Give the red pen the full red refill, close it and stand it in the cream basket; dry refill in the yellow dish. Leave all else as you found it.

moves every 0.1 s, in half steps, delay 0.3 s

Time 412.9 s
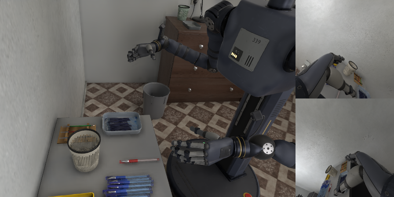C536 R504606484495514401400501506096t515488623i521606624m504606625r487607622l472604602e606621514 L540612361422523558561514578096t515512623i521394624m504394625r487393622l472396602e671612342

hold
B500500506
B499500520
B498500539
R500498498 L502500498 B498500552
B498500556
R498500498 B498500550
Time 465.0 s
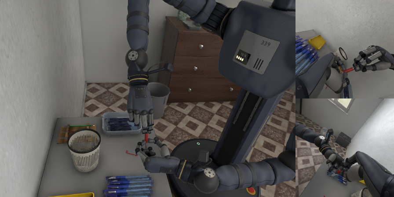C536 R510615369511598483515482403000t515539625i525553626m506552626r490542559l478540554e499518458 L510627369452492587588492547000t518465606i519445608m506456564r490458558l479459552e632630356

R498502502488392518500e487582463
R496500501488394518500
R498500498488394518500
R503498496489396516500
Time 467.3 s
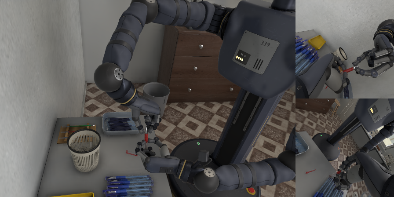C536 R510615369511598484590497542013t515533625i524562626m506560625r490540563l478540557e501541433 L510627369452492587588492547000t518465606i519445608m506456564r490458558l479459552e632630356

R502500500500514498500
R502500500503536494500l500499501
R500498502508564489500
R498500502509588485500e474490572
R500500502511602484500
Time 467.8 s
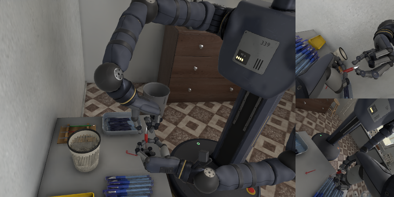C536 R510615369511598484592496539017t515531625i523563626m506563625r490540566l479539560e501541434 L510627369452492587588492547000t518465606i519445608m506456564r490458558l479459552e632630356

R502498502512608482500
R502498502510608481500l501500500
R502500502510608481500
R502500502512608482500
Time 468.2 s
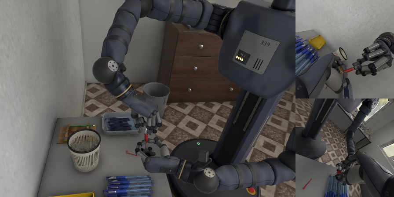C536 R510615369510598485597487479018t515530625i523563626m506563625r490540566l478539560e496539447 L510627369452492588588492547000t518465606i519445608m506456564r490458558l479459552e632630356

R502498500512608482500
R502498500511600484500
R502498500508588487500
R500500500508578489500e527444462
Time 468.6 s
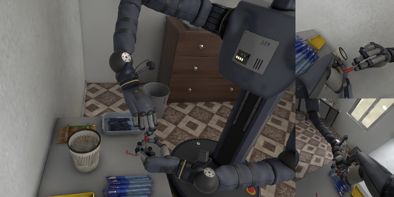C536 R510615369511598485548481415018t515530625i523563626m506563625r490540566l479539560e494531463 L510627369452492588588492547000t518465606i519445608m506456564r490458558l479459552e632630356

R500500500510582488500e526460458
R500502500513596486500e518480457
R502500500513604484500e503514464
R504500501513606484500e485548471
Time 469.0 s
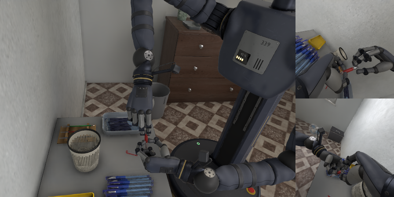C536 R511614369512598483481485403018t515530625i523563626m506563625r490540566l479539560e500516458 L510627369452492588588492547000t518465606i519445608m506456564r490458558l479459552e632630356

R502502500514606482500e480572464
R500502498514606482500
R503500496514606482500
R503498494513606484500
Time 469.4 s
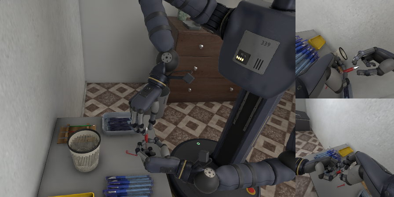C536 R510614369511598483418499443018t515530625i523563626m506563625r490540566l479539560e501519451 L510627369452492587588492547000t518465606i519445608m506456564r490458558l479459552e632630356

R503500494511608484500e514546437
R499500496512608482500
R499500496511592484500
R501500496508566489500
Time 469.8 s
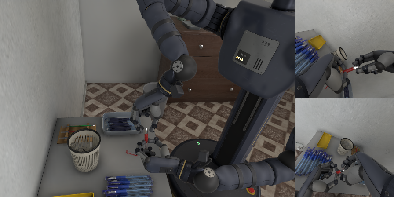C536 R511615369511598484403514520018t515530625i523563626m506563625r490540566l479539560e502527438 L510627369452492587588492547000t518465606i519445608m506456564r490458558l479459552e632630356

R502500498503538494500
R500500500500516498500
hold
hold
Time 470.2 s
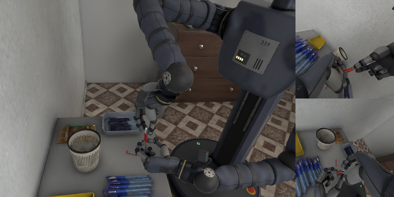C536 R511615369511598484439519577018t515530625i523563626m506563625r490540566l479539560e504536429 L510627369452492587588492547000t518465606i519445608m506456564r490458558l479459552e632630356

Rt500502500i500498500
Rt500506500i500494500m500495500
Ri500494500
Rt500506499i500493499m500495500
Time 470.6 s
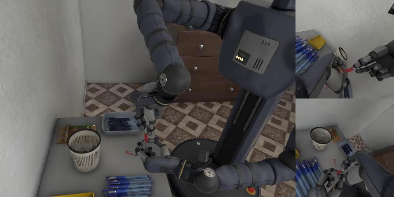C536 R511615369511598484445519581018t515530625i523563626m506563625r490540566l479539560e504537429 L510627369452492587588492547000t518465606i519445608m506456564r490458558l479459552e632630356

Rt500506500i500493500m500495500
Ri500494500m500495500
Rt500499500i500499500m500495500
Rt500503499i500497499m500499500
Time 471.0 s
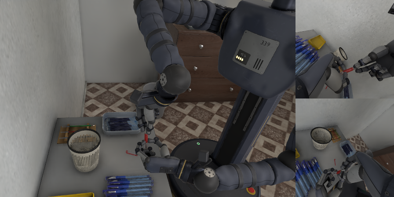C536 R511615369511598484445519581005t515537624i524556625m506558625r490540566l479539560e504537429 L510627369452492587588492547000t518465606i519445608m506456564r490458558l479459552e632630356

Rt501509497i499496498m500499498r500500498l500500498
R500500500500484502500t501509498m500500499r500500497l500500497
R500500500497460506500t501507498i499497499m500499499
R500500500492434511500t501505499m499497499r500500497l500500498
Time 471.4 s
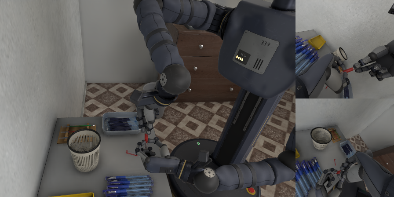C536 R511615369511598484445519581001t515538625i524553626m507555625r490540566l479539560e504537429 L510627369452492587588492547000t518465606i519445608m506456564r490458558l479459552e632630356

R500500502489410514500i499496499l500501498
R502500502489396516500r500501498e482470554
R502500502486394518500t501506498m500498499r499501498l500501498
R502500502486394518500i499496499e478482573
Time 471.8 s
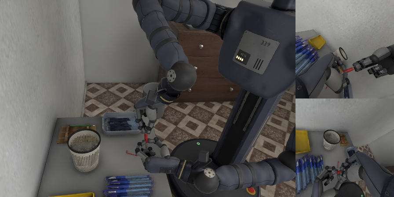C536 R511615369511598484418518554000t515540625i524553626m506555625r491540563l479539557e503535432 L510627369452492587588492547000t518465606i519445608m506456564r490458558l479459552e632630356

R500500502486394518500r500501498
R500500502489394516500l500500499e480494586
R500500502489394516500
R500500502487394516500e483518588
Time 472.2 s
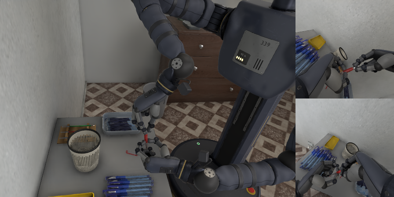C536 R511615369511598484403507476000t515540624i524552626m506555625r490541560l478540555e498530445 L510627369452492587588492547000t518465606i519445608m506456564r490458558l479459552e632630356

R498500502487396516500
R496500501487414514500e508466520
R496500499490444508500
R496500497495464505500
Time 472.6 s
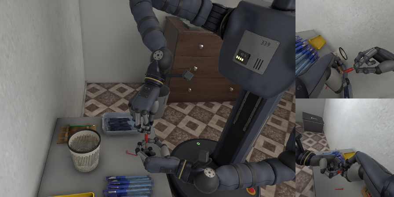C536 R511615369511598485450492413000t515540624i524551626m506555625r490542559l478540554e495530463 L510627369452492587588492547000t518465606i519445608m506456564r490458558l479459552e632630356

R496500499497470504500
R498500500497470504500
R498498500497470506500
R498498498495468505500e505490483
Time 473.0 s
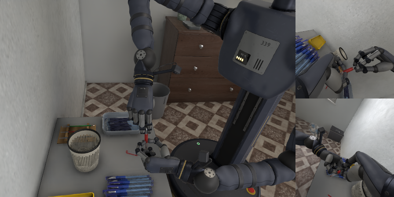C536 R511615369511598484491485402000t515540624i524551626m506555625r490542559l478540554e497523464 L510627369452492587588492547000t518465606i519445608m506456564r490458558l479459552e632630356

R498498498492446509500e499508484
R500502500492416513500e492528480
R500502500491398517500e484554477
R500502500488392518500e480574476
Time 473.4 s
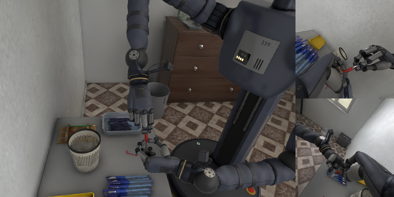C536 R510614369511598483517481403000t515540624i524551626m506555625r490542559l478540554e499518459 L510627369452492587588492547000t518465606i519445608m506456564r490458558l479459552e632630356

R498500502489392516500e484586466
R496500501489394516500
R498502500488394518500
R503498496488394518500
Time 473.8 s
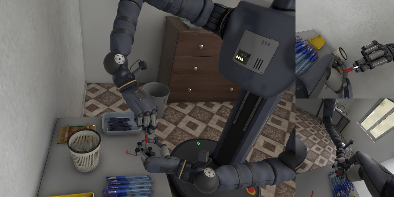C536 R510615369511598484581482445000t515540624i524551626m506555625r490542559l478540554e496528454 L510627369452492587588492547000t518465606i519445608m506456564r490458558l479459552e632630356

R503496496491410515500
R503494496492434509500
R502494498495462505500e509510475
R502494500500486502500
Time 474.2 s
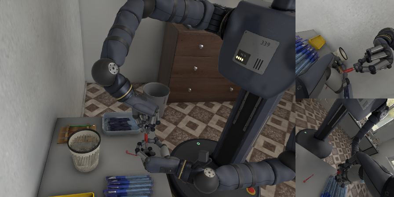C536 R510615369510598484598493519000t515540624i524551626m506555625r490542559l478540554e498538440 L510627369452492587588492547000t518465606i519445608m506456564r490458558l479459552e632630356

Re498510502
R500498500500500500500
R500500500
hold
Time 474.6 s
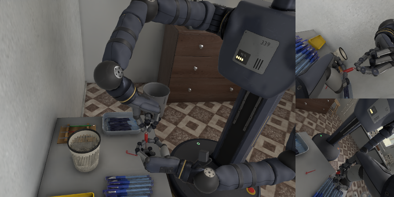C536 R510614369511598484591497542000t515540624i524551626m506555625r490542559l478540554e501540433 L510627369452492588588492547000t518465606i519445608m506456564r490458558l479459552e632630356

hold
Re497510507
Re491530515
Re489544514
Re491546515
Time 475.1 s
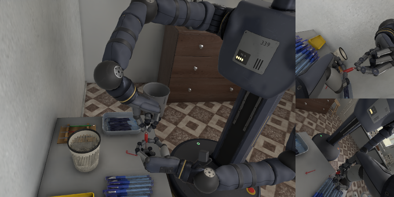C536 R510614369511598484591497542000t515540624i524551626m506555625r490542559l478540554e501541434 L510627369452492587588492547000t518465606i519445608m506456564r490458558l479459552e632630356

Re494548511 Le500500502
Re497546507
Re499548504
Re502550502
